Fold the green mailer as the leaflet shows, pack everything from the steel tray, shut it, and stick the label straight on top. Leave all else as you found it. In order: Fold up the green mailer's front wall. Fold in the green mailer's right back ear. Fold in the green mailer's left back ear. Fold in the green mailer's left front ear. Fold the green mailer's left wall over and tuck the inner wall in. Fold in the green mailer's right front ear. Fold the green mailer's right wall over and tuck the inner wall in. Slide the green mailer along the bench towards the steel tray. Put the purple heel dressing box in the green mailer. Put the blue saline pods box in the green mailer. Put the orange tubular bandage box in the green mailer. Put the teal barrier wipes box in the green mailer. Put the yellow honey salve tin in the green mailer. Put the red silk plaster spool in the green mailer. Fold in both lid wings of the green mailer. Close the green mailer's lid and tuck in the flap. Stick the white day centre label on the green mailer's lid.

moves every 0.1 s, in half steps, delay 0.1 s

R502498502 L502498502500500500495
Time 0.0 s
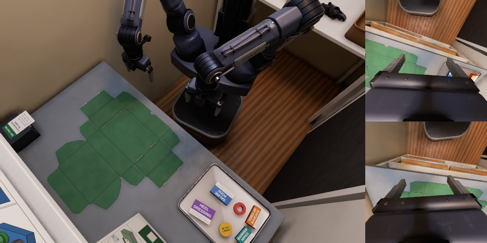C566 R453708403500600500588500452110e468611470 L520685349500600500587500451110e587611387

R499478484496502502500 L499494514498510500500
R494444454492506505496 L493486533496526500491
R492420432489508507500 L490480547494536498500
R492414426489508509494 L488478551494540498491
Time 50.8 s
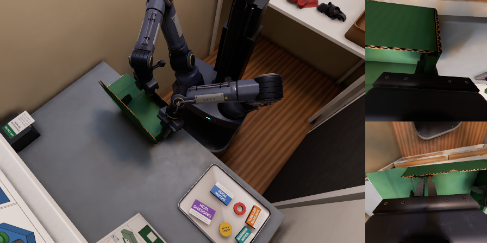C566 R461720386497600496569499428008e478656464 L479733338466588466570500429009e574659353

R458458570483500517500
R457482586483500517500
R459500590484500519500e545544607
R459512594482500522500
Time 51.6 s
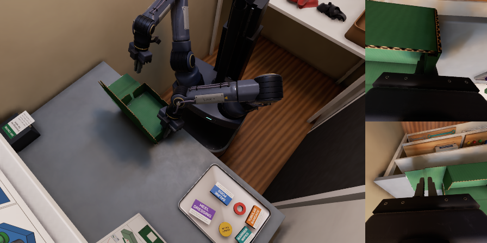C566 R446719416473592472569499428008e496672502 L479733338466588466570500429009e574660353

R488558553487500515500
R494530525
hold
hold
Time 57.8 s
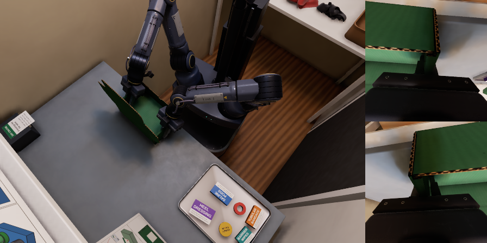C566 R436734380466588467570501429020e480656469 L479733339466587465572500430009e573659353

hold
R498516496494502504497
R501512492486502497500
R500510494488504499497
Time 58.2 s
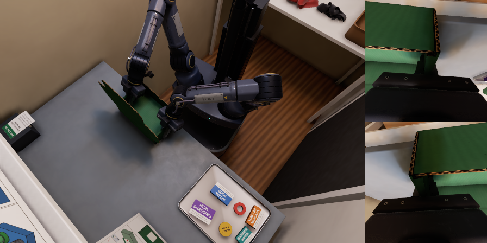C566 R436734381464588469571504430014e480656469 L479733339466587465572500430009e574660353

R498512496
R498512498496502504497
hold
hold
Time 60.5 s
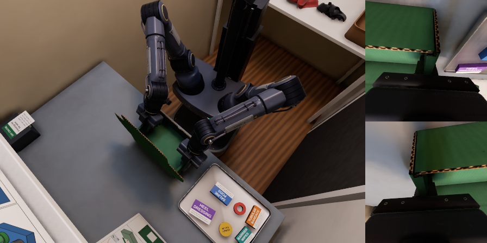C566 R459730340467588465571499430009e474656436 L502730299466587465572500430009e592660351

R512514477 L512514479
R503512492498502500513 L504510496500500500513
L500506504
R500502502
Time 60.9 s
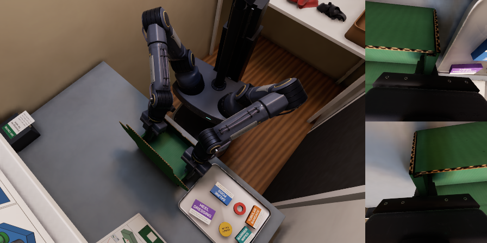C566 R462733334467587465571499430009e475656429 L505733293466587465572500430009e592661349

hold
hold
hold
R500496502 L500496502
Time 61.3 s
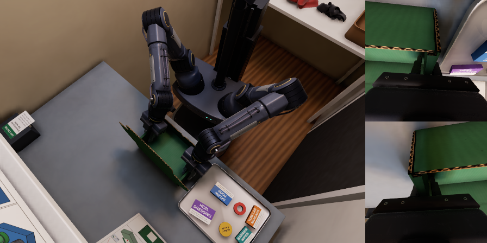C566 R462733334467587465571498429022e475656429 L505733293466587465572500430022e592661349

R505470508 L504470506
R509440511 L509438509
R511422515 L511420515
R511420513 L511420515
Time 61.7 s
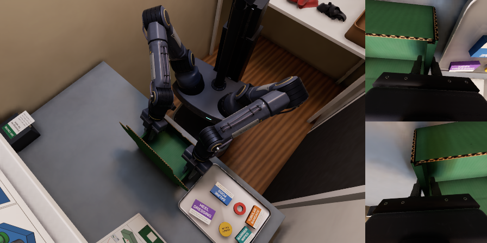C566 R463728335466587465570498429022e476656432 L506727294466587465572500430022e594660351

R511424513 L509424513
R508426519 L517426509
R490448547 L548446494
R472474577500498500503 L581468479500498498511
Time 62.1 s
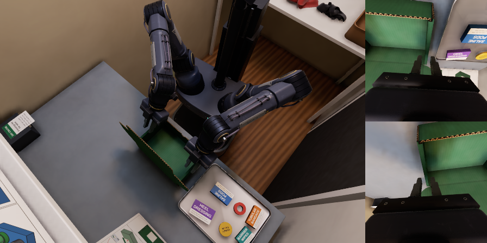C566 R465711338466587465570498429022e477655437 L509711296466587465572500430022e597658356

R468484597498494502500 L599472484502494498500
R474484598496492504506 L596466502504492498523
R478482598496490504500 L596458516504490498500
R480482598494488504503 L596454522504488496523
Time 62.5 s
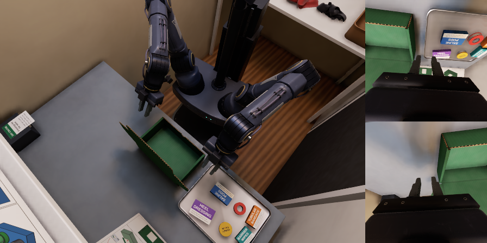C566 R459707356466586462573498431028e477655457 L527704294468588465574500433035e605656366

R482480598495486506500 L596454524504486496500
R482482598497486506503 L594454524504486496512
R482480600497486506500 L596452524504486496500
R483482592496488504500 L586456523504488498500
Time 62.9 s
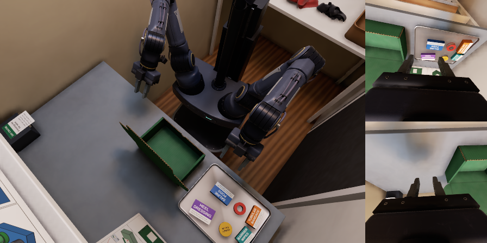C566 R455703376467583455579499439034e481661480 L547695299473589464580500440070e611655380

R489488559496492502500 L557472515
R496496522 L523490506
hold
hold
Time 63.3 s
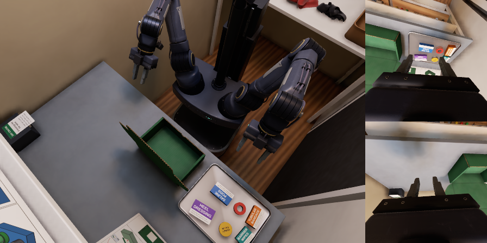C566 R453701389468581451583499444034e484667493 L559688302476590464583500444070e613656387

hold
hold
L502498500
hold
hold
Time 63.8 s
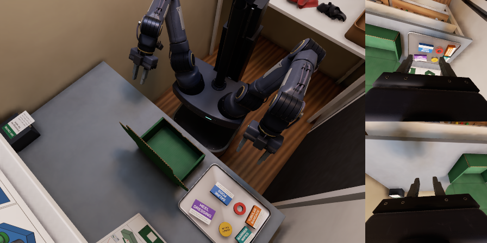C566 R453701389468581451583499444034e484667493 L559689302476590464583500444070e613656387

hold
B503503497
B512511487
R500498498 B522521477
R500500494 L502504494 B526525472
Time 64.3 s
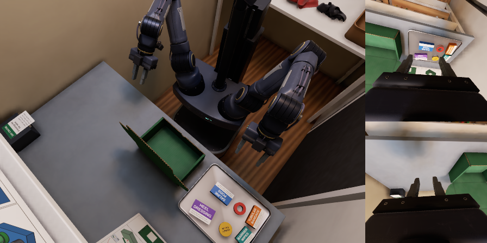C566 R452700388467581452581499442034e485667492 L557688298475590465582500442070e613656383

B522522476
B512512487
hold
hold
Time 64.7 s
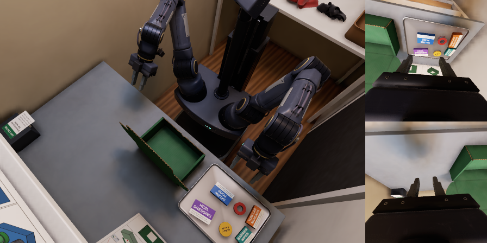C566 R452701381464582454578499438034e491667484 L552689286473591467578500438070e612656368

hold
hold
hold
hold
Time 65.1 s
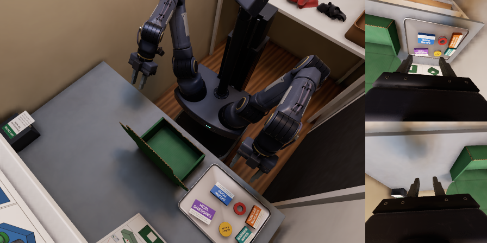C566 R452701382464581454578499438034e491667484 L551689287473590466578500438070e612656368

L483514485500522496500
L463530469501546492503
L455540460503556490500
L455538460501558490505
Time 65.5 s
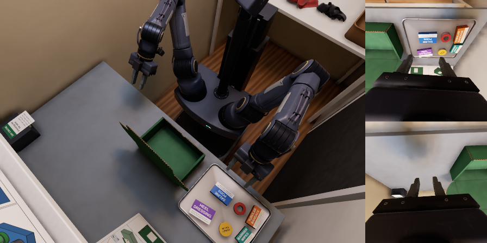C566 R452700382464581454578499438034e491667484 L547693283471592473564498423070e610655363

L457536463501556492500
L457536463501556492500
L459538461501554490500
L457538461501556490500
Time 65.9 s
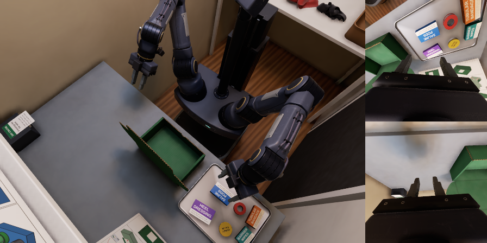C566 R452701382464581454578499438034e491667484 L539700276469594485533496406075e602657347

L459536463501556492500
L461536463501556492504
L459536461501556490500
L459536461501554490505
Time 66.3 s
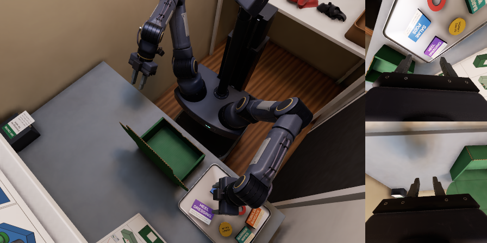C566 R452701382464581454578499438034e491667484 L529709267473596501487497401075e592662330

L461536461501554492500
L465534465499552492500
L478522478500534494500
hold
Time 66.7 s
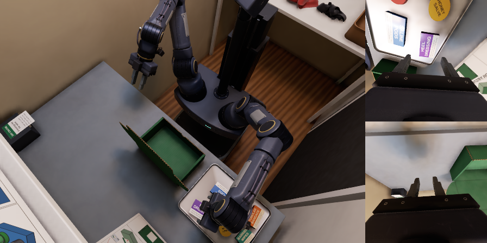C566 R452701382464581454578499438034e491667484 L521716259482598511451500413080e579673315

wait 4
L500498502
hold
hold
L502498502
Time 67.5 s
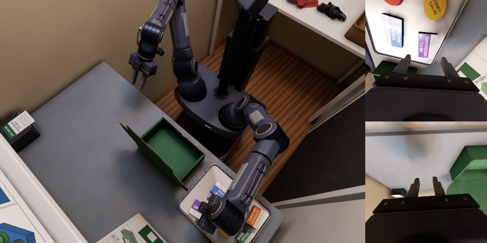C566 R452701382464581454578499438034e491667484 L520716258482598511449500414080e576675314

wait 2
L500522502500500500493
L500546502500500500485
L500560502
L500560502
